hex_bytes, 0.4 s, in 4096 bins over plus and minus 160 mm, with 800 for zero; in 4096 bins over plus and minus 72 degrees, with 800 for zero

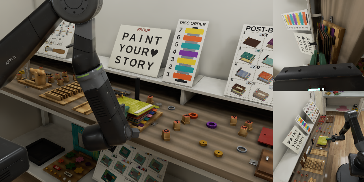R -30 407 828, 32 7 94, -2 100 -7, 6. Base. Camera 462, 1 37 93, 100 -2 0

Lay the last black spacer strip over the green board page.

8007F776B8038007FBED0800800800
